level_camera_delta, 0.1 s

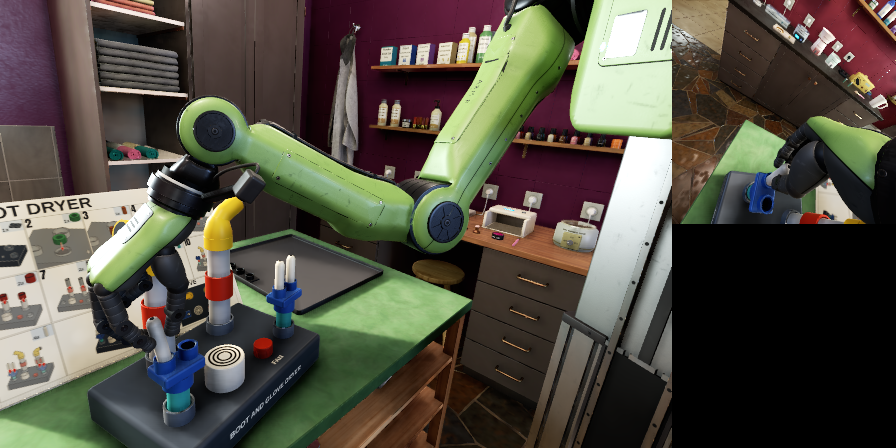R -179 240 341, 9 98 16, -78 17 -60, 11, tips 16 31 125, 24 57 125, 7 58 125, -10 43 56. Base. Camera 431, 2 30 96, 100 -7 0

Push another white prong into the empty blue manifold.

R498487497500499500510t500495500i500508500m500507500r500499502 B500500500
